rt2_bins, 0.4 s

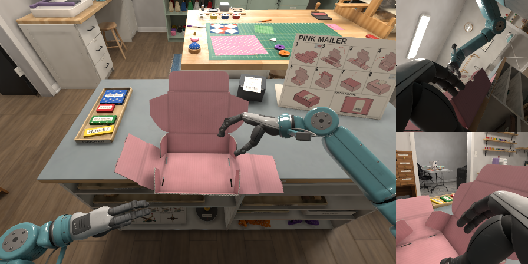R 475 -92 933, -28 67 -68, 77 58 25, 54, tips 15 12 124, 21 81 126, 4 81 125. L 304 165 836, 36 -65 -67, -13 68 -73, 78, tips 15 -1 124, 22 -93 125, 4 -93 125. Base. Head 0 48. Camera 158 0 1331, 67 0 -74, 0 -100 0

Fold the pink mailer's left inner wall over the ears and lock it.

0 133 121 128 158 160 93 111 128 128 128 128 128 128 128 128 128 130 101 131 161 131 118 48 128 128 128 128 128 128 128 128 128 128 128 128 128 128
